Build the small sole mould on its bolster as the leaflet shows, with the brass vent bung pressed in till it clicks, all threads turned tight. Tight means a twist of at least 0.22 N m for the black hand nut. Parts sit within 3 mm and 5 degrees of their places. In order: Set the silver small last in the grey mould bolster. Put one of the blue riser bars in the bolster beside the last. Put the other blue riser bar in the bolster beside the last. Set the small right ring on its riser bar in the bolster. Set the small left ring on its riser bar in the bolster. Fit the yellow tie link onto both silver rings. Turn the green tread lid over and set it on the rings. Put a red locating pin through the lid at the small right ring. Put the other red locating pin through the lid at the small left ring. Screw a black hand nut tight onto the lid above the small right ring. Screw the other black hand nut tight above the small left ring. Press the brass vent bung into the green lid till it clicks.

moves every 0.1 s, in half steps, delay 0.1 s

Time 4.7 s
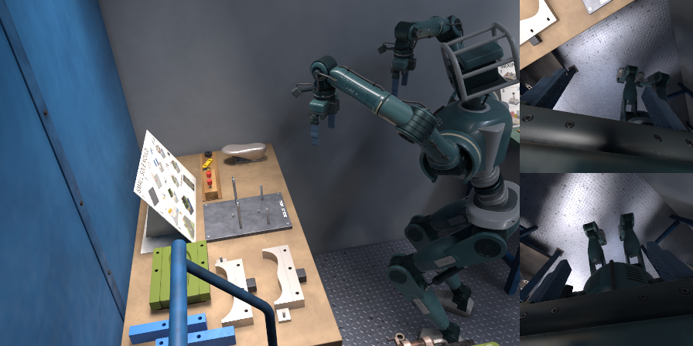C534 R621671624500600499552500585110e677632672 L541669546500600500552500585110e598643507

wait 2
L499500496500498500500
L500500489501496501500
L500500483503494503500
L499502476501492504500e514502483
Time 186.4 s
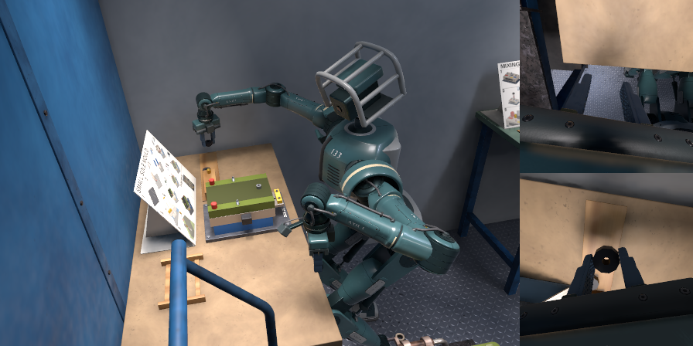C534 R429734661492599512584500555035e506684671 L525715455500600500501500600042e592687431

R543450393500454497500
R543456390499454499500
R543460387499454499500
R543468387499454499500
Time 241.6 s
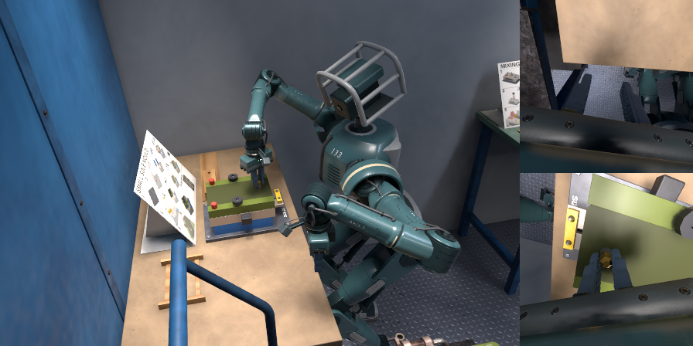C534 R485724562500600501422500438016e499658635 L526715455500600500501500600042e592686432

R497504497497500497500
R497498497
R497496497
R497496497497500500500
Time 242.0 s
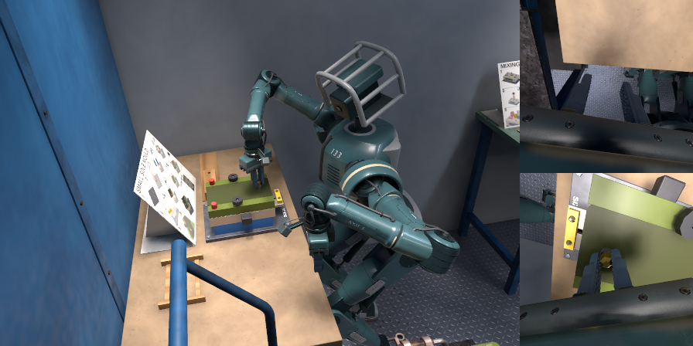C534 R485724562501600500422501438016e498658635 L525715455500600500500500600042e592687431

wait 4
R500500500500500500500
hold
hold
hold
R500500500500500500513
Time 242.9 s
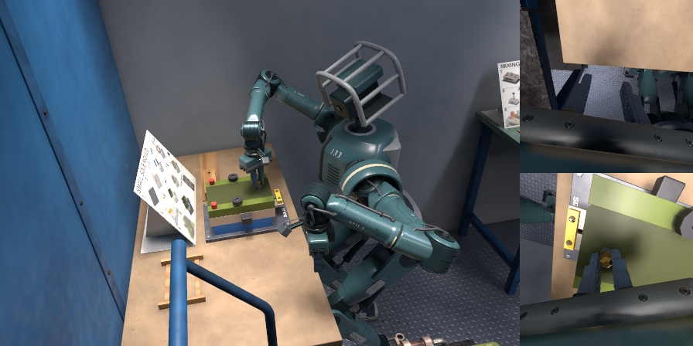C534 R485724562502600500422501438016e498658635 L525715455500600500501500600042e592686431

hold
hold
hold
R500494500
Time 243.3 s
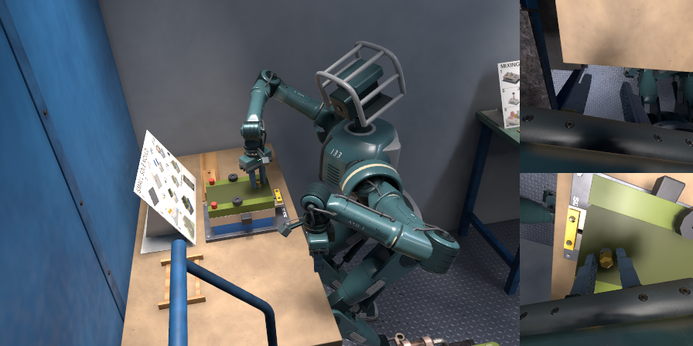C534 R485724562502600500422501438029e498658635 L525715455500600500501500600042e592686431

R499480499499500501500
R499464499
R503450500
R514440500
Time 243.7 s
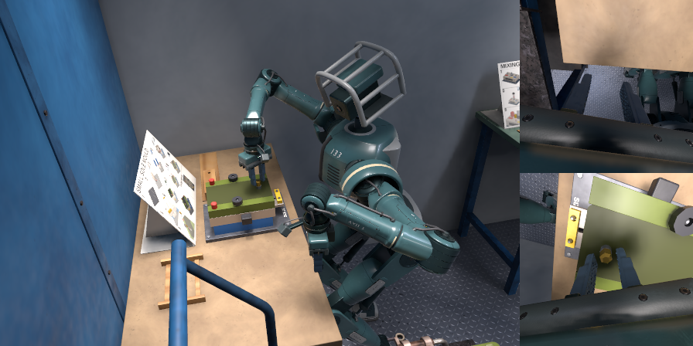C534 R485720562501600499422500438029e499657636 L525715455500600500501500600042e592686431

R528434503
R537436503
R535446504
R527460501
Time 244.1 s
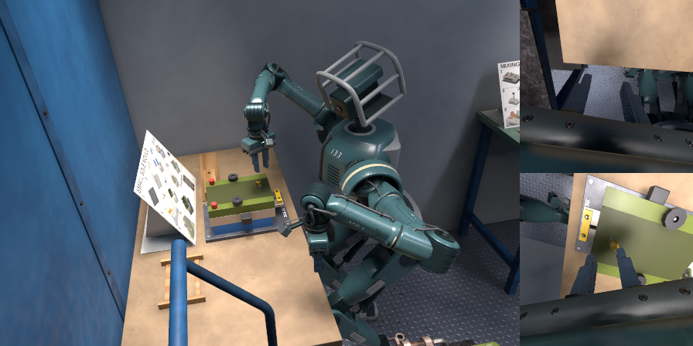C534 R490706562501600499422500438029e504651637 L525715455500600500501500600042e592686431

R514480500
hold
hold
hold
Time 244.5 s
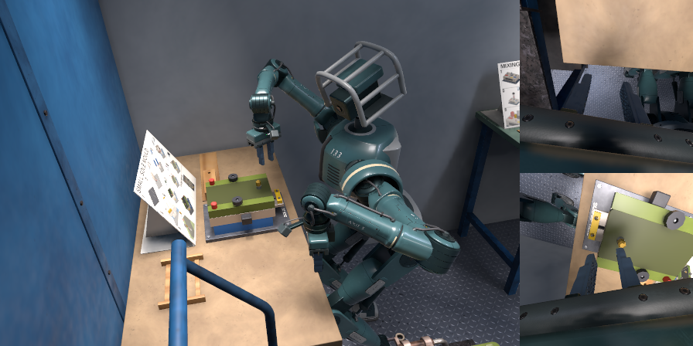C534 R494701562501600499422500438029e506649637 L525715455500600500501500600042e592686431

hold
hold
hold
hold
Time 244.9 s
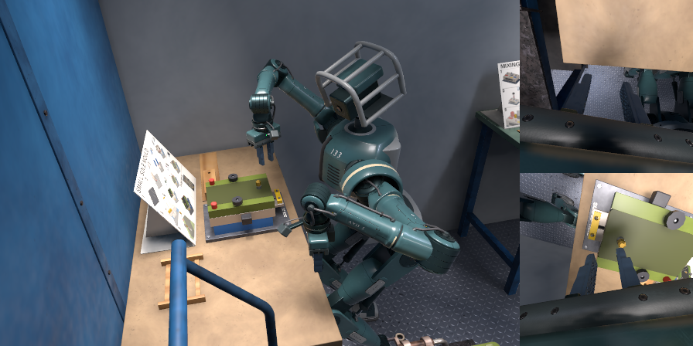C534 R494701562501600499422500438029e506649637 L525715455500600500501500600042e592686431

hold
hold
hold
hold
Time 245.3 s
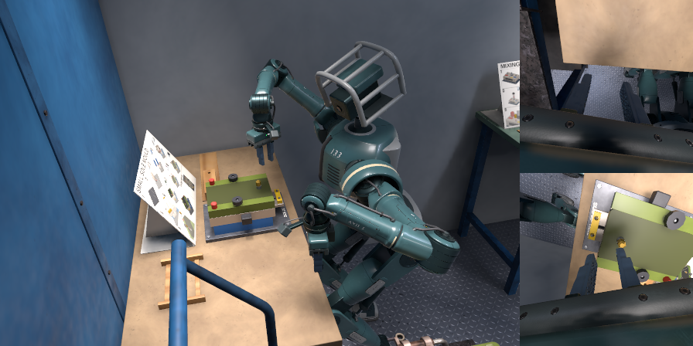C534 R494701562501600499422500438029e506649637 L525715455500600500501500600042e592686431

done
